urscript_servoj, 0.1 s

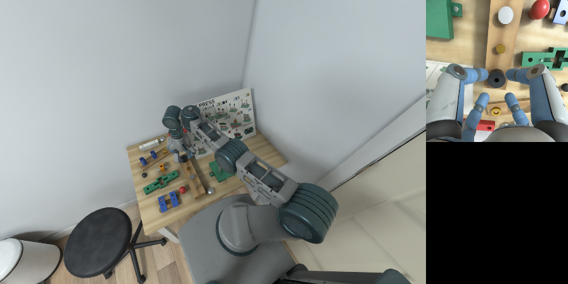R joints 113 -130 86 4 -40 90 5, 490 50 93, 0 0 -100, 63 78 0, 51, tips 0 -35 157, 35 0 157, 0 35 157, -35 0 157. Torso joints 586. Base. Head -28 52. Camera 6 128 792, 54 -29 -79, -47 -88 0
servoj([1.9796, -2.2749, 1.5010, 0.0757, -0.6928, 1.5637, 0.0926])
rq_move(174)
set_thumb([0.000, -0.035, 0.157])
set_index([0.035, 0.000, 0.157])
set_middle([0.000, 0.035, 0.157])
set_ring([-0.035, 0.000, 0.157])
set_torso([0.586])
set_base([0.000, 0.000, 0.0000])
set_head([-0.4879, 0.9062])

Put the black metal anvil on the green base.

servoj([1.9947, -2.2920, 1.5146, 0.0623, -0.6487, 1.5636, 0.0504])
rq_move(173)
set_torso([0.590])
set_base([0.000, 0.000, 0.0001])
set_head([-0.4858, 0.9066])
